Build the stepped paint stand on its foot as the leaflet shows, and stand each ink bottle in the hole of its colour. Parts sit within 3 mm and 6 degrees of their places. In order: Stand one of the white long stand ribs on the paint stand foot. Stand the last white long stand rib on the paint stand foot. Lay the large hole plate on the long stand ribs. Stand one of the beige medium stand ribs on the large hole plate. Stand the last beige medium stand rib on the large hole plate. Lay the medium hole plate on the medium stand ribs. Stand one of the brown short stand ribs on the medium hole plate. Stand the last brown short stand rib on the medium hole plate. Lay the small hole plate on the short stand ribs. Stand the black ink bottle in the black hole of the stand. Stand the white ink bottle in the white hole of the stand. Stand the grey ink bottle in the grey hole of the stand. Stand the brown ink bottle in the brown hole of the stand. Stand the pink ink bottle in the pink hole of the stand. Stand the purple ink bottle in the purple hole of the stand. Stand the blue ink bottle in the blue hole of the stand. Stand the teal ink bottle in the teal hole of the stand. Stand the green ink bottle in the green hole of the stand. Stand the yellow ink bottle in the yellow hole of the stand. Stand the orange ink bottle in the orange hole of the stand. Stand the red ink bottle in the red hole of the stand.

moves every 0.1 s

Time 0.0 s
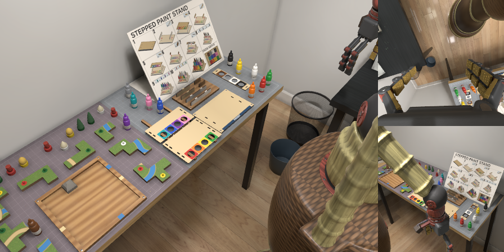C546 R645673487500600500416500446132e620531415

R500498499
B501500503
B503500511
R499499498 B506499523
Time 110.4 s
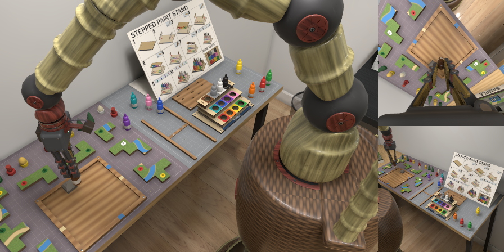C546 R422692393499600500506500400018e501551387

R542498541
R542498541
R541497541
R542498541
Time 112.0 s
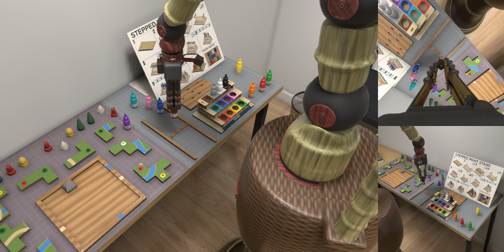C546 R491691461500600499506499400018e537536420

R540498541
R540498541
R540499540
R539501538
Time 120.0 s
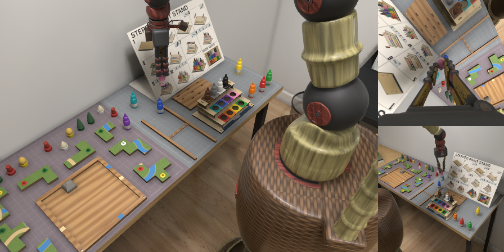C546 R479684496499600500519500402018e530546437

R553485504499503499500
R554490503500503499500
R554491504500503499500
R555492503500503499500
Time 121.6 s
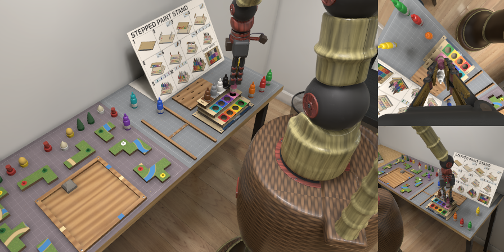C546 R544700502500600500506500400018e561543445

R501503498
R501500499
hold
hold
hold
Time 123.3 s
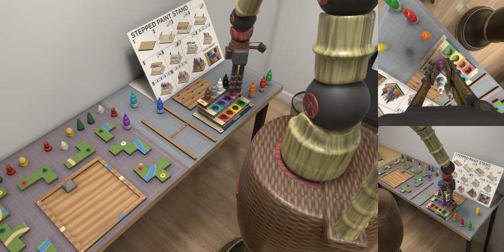C546 R544708502500600498505498400028e560550451

hold
hold
hold
R500487498
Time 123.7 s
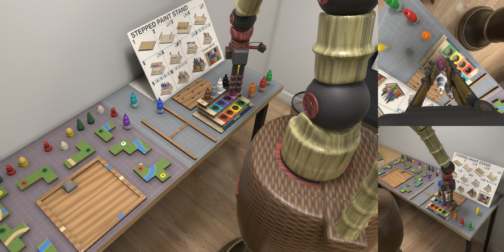C546 R544708502500600498505498400026e560550451

R499474498
R495460497
R488455493500500500505
R473460490
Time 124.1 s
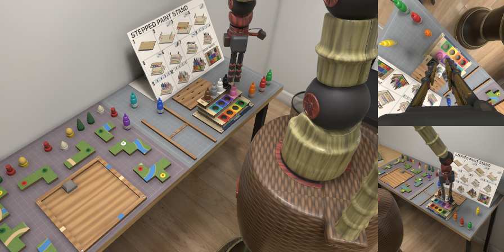C546 R542694501499600499505499400026e560541442

R460472485
R451486482
R448495482
R447503481
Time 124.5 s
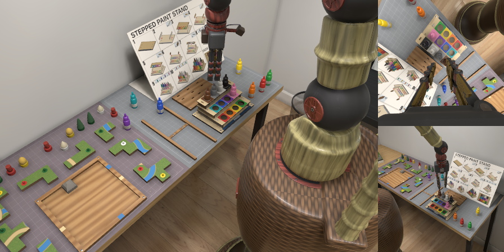C546 R523687495500600499505499400031e552537436

R448506481500500501500
R448508480
R448507480
R448508479
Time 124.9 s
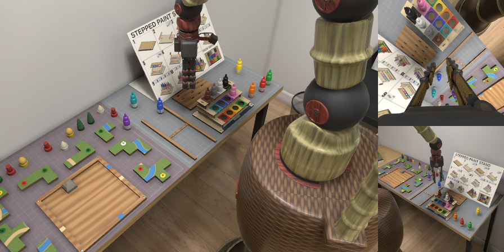C546 R498691486501600499505499400031e541540434

R447508480
R447509481
R447508481501500501500
R448508480
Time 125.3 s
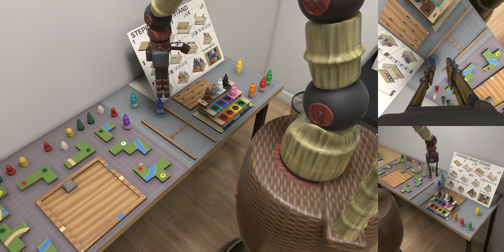C546 R476695478501600500505500400031e528546431

R448508480
R448510480
R449511481
R452513482
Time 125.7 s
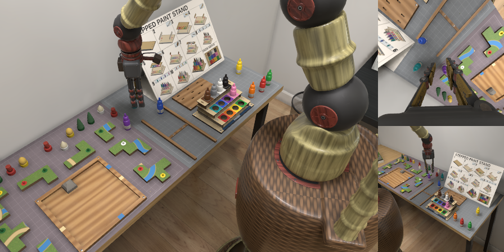C546 R454699471501600500505500400031e515553429

R458514484
R473514489
R487511494
R497508497
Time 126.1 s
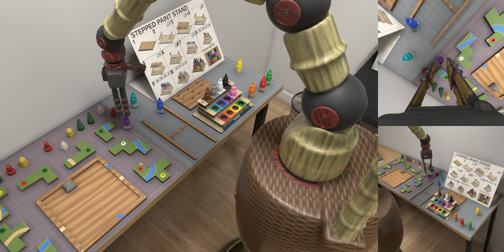C546 R444705467500600500505500400031e507560427

R500504499
hold
hold
hold
hold
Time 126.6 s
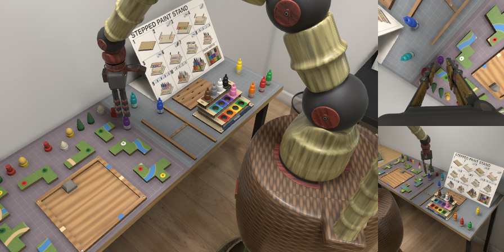C546 R444706467500600500505500400031e506561428

R501506500501499500500
R502514500
R502520500
R500517500500500500483
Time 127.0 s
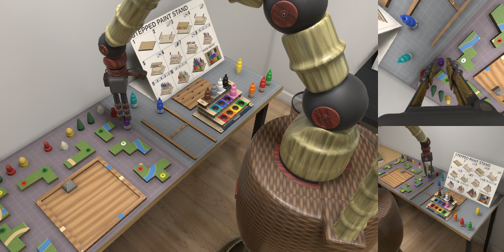C546 R444712467500600500506500400031e504565429

R501511499
R501503499
hold
hold
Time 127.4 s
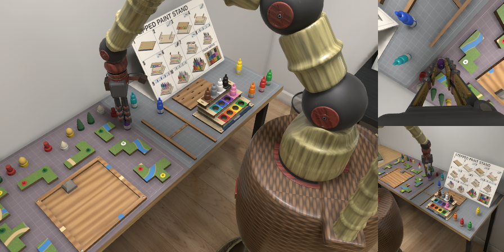C546 R444715467500600500506500400018e503567430

hold
hold
hold
hold
R501487499
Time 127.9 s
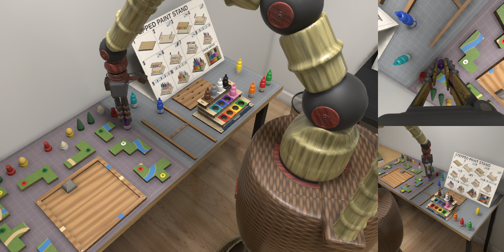C546 R444715467500600500506500400018e503567430

R501475499
R501458499
R505450500
R516448503
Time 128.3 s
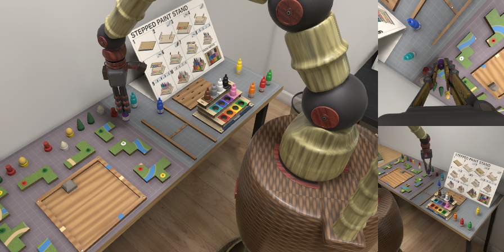C546 R444701468500600501506501400017e509557427

R529455507
R540465511
R547474513
R551483514
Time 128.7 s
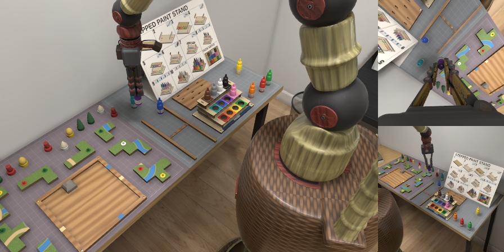C546 R457687471499600500506500400017e522545425

R552488515
R553491515
R554492514
R554493514
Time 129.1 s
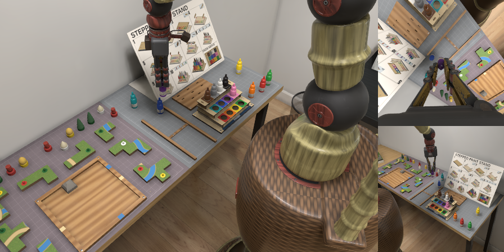C546 R478682478499600500506500400017e534538426

R554493515
R554493515
R554493515
R554494515
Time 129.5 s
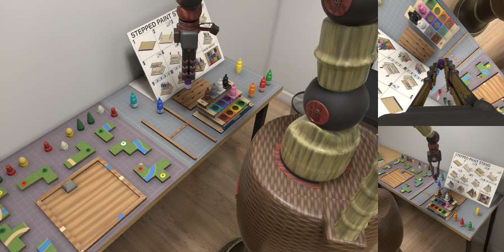C546 R503679485499600500506500400017e546534427

R555495514
R554499514
R553506515
R549518514
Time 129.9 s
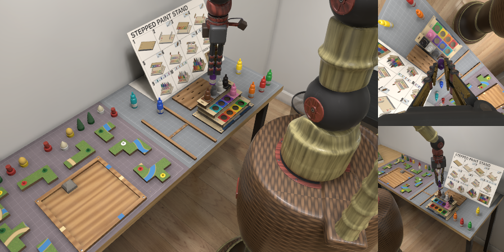C546 R523679490499600500506500400017e556532429

R542529511
R528537507501501499500
R516539504
R507532501
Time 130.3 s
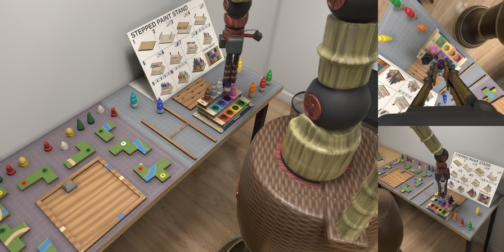C546 R538694495500600499505499400017e558539439

R502520499
R501509499
R501504498
hold
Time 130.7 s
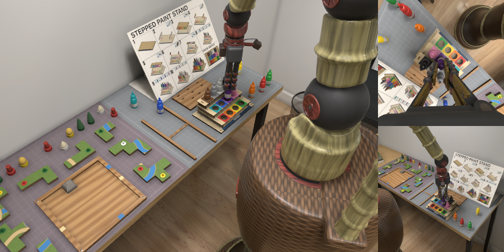C546 R538700495500600500505500400017e557543442

hold
hold
R500501500
R501503499501499500500
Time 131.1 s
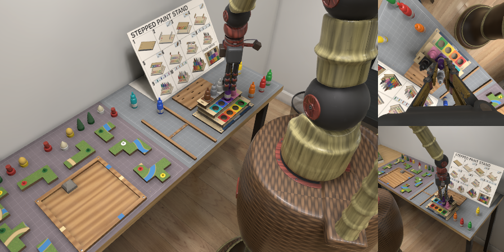C546 R538701495500600500505500400017e557543442

R501507499
R501510499501500500500
R501512499
R501511498
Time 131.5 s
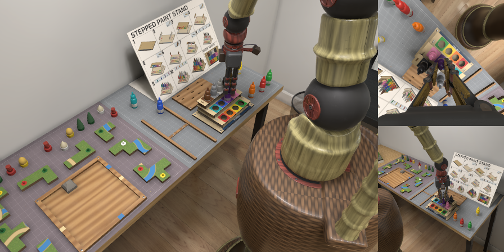C546 R538705495500600501506501400017e556546445

R501507499
R501504499500500500510
R501501499500500500509
hold
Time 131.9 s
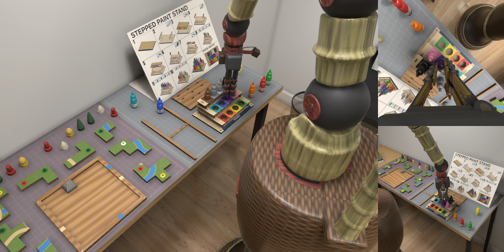C546 R538708495500600501506501400018e556547446

hold
hold
hold
hold
hold
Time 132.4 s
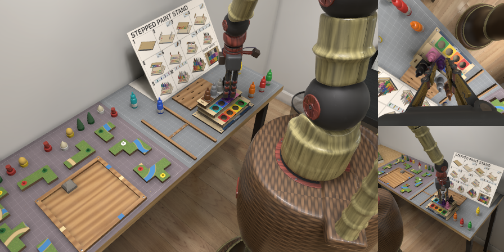C546 R538708495500600501506501400027e556548446

R500488499
R500476499
R496463499
R490458497500500500505
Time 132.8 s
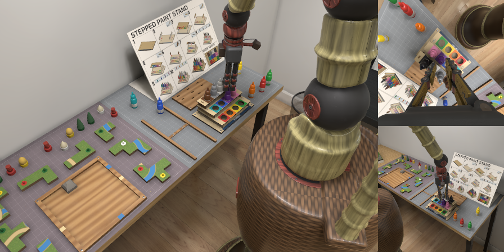C546 R537698495500600501506501400027e557542441

R475463496
R461475495
R451489495499500500500
R447499495
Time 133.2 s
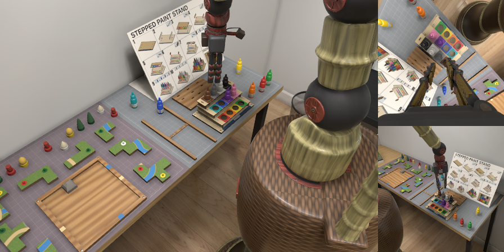C546 R523689494501600502506501400032e552538435

R447506494
R448508493
R449510493
R449512493
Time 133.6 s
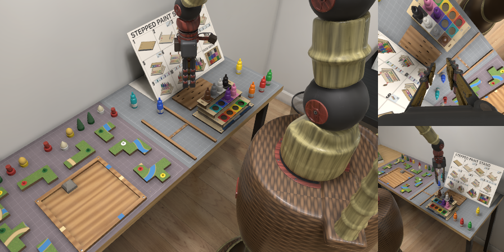C546 R501693492501600501506501400032e540543436

R449514493499500501500
R450515494
R454517495
R462518495
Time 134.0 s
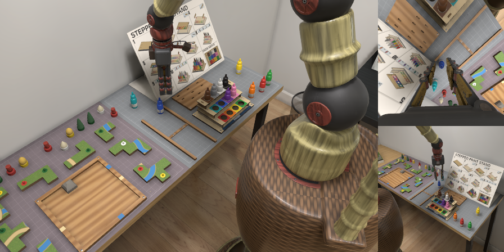C546 R478701489501600500506500400032e527552438

R477516496500500502500
R490512498
R498507499
R500504499
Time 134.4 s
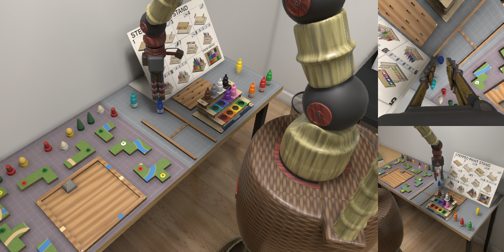C546 R473706489500600500505500400032e522557440

hold
hold
hold
hold
R502507499
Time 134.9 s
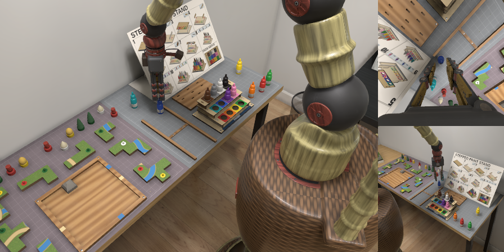C546 R473706489500600500506500400032e522557440

R502515499
R502520499
R500518500500499500483
R500511499
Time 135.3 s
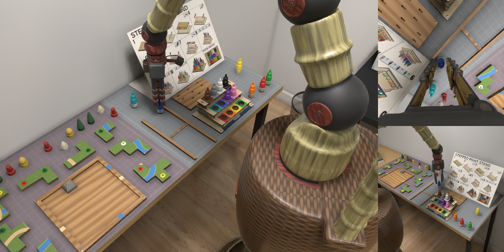C546 R473714489500600500506500400032e519562443

hold
hold
hold
hold
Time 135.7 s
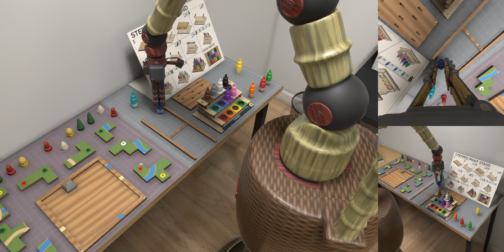C546 R473715489500600500506500400018e519563443

R501499500
hold
hold
hold
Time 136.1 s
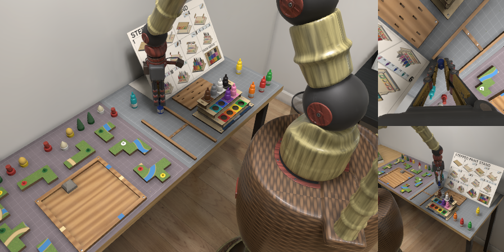C546 R473715489500600500506500400018e519563443

R501488498
R501476498
R501459499
R505450499
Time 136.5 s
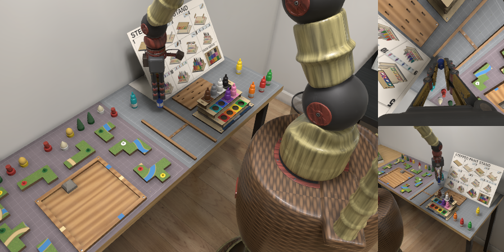C546 R473707489500600500506500400018e522557440

R514447499
R524451499
R535459499
R544467499
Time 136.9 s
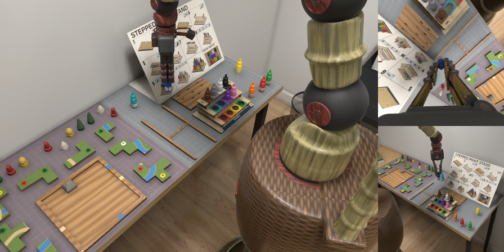C546 R482687489499600500506500400018e533543433

R550476499
R552482499
R553488498
R554492498500501499500
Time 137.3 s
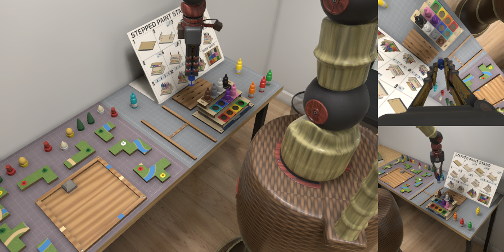C546 R503679489499600500506500400018e546535429

R555498498
R554506499
R549519499
R541530499
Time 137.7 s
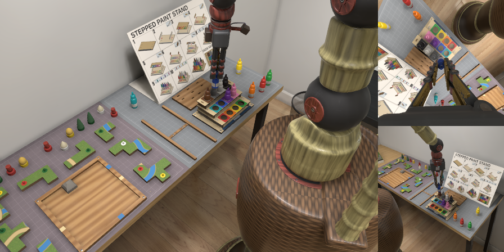C546 R527684489499600499506499400018e556533429

R527539499
R514540499
R505530498
R502518498
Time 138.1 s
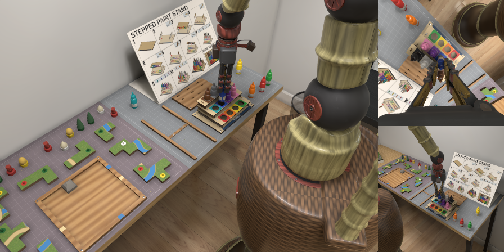C546 R532698489500600499506499400018e555540437

R501508499
R502503498
R501500499
hold
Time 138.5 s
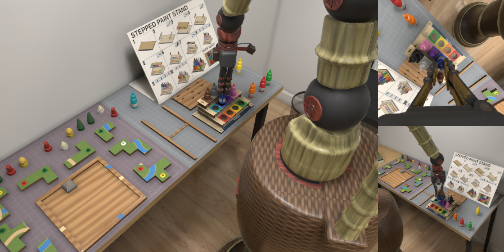C546 R532700489500600500506500400018e554542439

hold
hold
R501501499
R501504499499500500500
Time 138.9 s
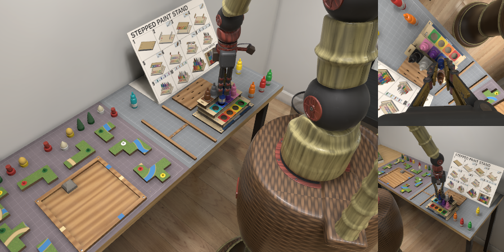C546 R532701489500600500506500400018e554542439

R501507499
R501510499
R501511499
R501511498
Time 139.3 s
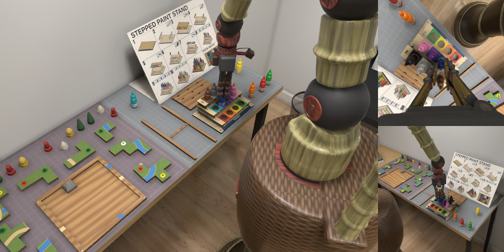C546 R532706489500600498506498400018e553545442

R500507499
R500504499500500500510
R501500499500500500508
hold
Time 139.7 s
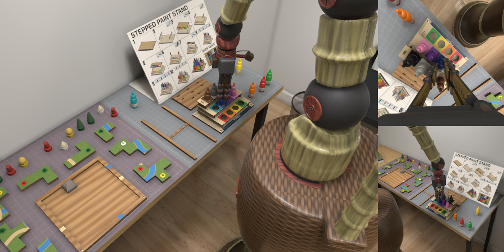C546 R532708489500600499506499400021e552547444

R501499499
hold
hold
hold
hold
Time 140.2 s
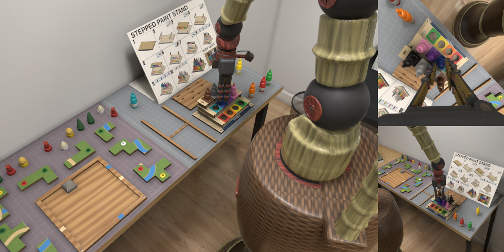C546 R532708489500600499506499400026e552547444

R501489498
R500477498
R498464500
R494459500500500500505
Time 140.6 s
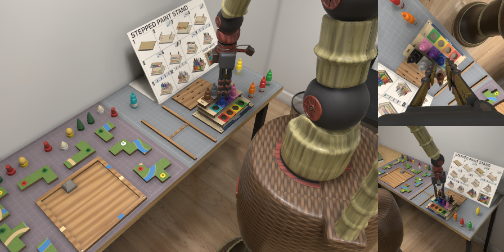C546 R532700489500600499506499400026e554542439

R480465501
R466475502
R454487504
R449496505
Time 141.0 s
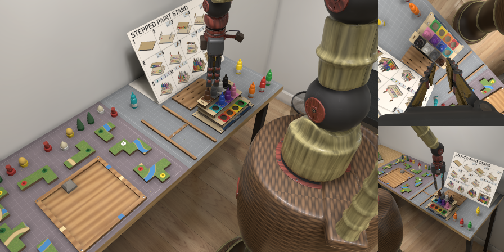C546 R519689490500600499505499400031e550538434

R447502504
R448505503
R449506503
R449507503501500501500
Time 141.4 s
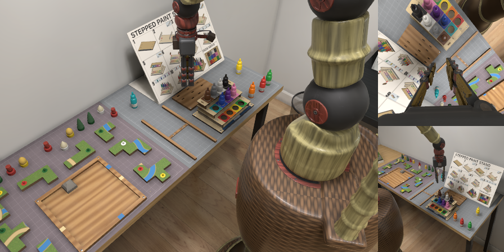C546 R497692492501600498505498400031e538544437

R448507505
R448508504
R449509504
R449509504
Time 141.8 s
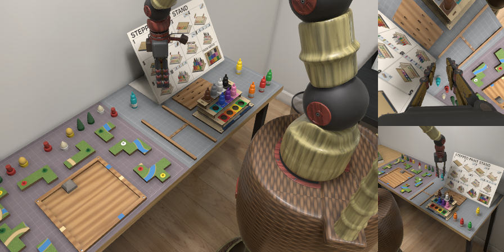C546 R477695494501600499506499400031e525552440

R449509504
R450510504
R455512503
R462513502
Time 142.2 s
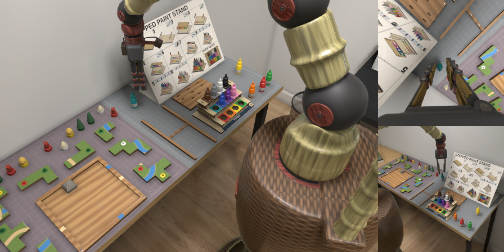C546 R454701496501600499506499400031e513564442

R476512501
R489510500
R498505500
R501502500
